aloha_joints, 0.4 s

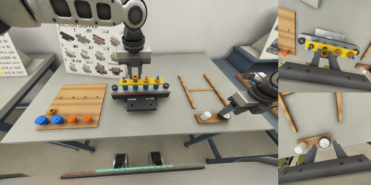R joints 118 104 -124 129 81 -89 27, 272 -403 59, 0 0 -100, 0 -100 0, 53. L joints 108 13 -101 94 107 -83 77, 413 -3 159, 0 0 -100, -1 -100 0, 26. Torso joints 388. Base. Head -3 52. Camera 115 -4 425, 61 -3 -79, -5 -100 0
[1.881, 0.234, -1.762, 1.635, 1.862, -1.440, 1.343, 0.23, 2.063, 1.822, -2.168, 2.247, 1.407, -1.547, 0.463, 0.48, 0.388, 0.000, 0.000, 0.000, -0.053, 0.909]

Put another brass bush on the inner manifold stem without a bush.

[1.874, 0.230, -1.766, 1.634, 1.856, -1.434, 1.346, 0.14, 2.063, 1.822, -2.168, 2.247, 1.407, -1.547, 0.462, 0.48, 0.388, 0.000, 0.000, 0.000, -0.053, 0.908]
